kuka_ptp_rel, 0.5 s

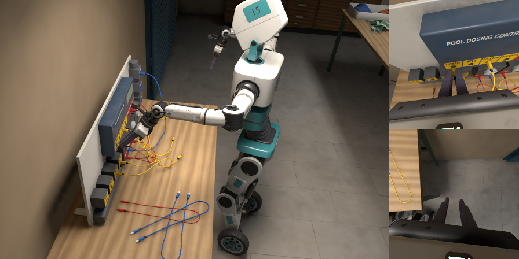R joints 132 90 -127 114 -92 81 -161, 414 -439 191, 25 3 -97, 10 -100 0, 32. L joints 26 106 -32 98 89 -46 23, 488 611 262, 62 19 -77, 29 -96 0, 11. Torso joints 388. Base. Camera -196 1679 1274, 25 -76 -59, -93 -35 6

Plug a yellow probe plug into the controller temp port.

R: PTP_REL {A1 -0.04, A2 -0.02, A3 -0.04, A4 -0.10, A5 0.02, A6 -0.08, A7 -0.08}
L: PTP_REL {A1 -0.24, A2 -1.34, A3 0.58, A4 -0.57, A5 -2.18, A6 1.67, A7 0.67}
L: GRIP(0.4)
